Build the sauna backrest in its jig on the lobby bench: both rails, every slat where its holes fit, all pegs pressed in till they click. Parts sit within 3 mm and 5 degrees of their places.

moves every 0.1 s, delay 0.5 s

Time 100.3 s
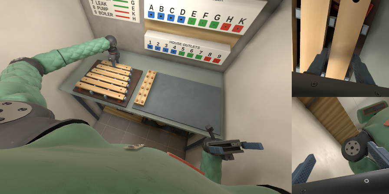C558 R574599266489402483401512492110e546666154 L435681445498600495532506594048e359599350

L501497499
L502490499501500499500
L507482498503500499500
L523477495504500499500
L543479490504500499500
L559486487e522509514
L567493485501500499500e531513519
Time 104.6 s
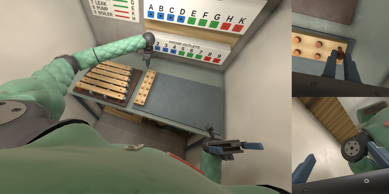C558 R573598266489402483401512492110e544666154 L497663431500600500532500595015e386606366

L434499516
L433500515
L434500515
L432499516
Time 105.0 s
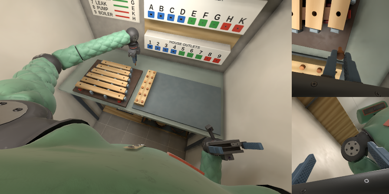C558 R574598266489402483401512492110e546666154 L471662437501600500532500595015e370600358

L435499515
L439500514e484487490
L451504510
L469508507501500501500
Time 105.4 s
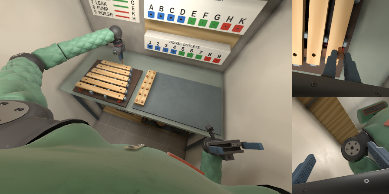C558 R574599266489402483401512492110e546666154 L443663445501600500532500595015e357593351

L487509502
L497504500
hold
hold
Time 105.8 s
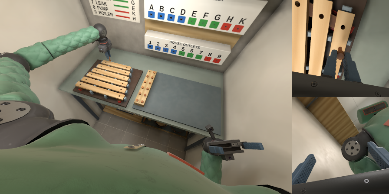C558 R574599266489402483401512492110e546666154 L417664451501600499532500595015e349588346

hold
L500500499
L500504499
L501509499
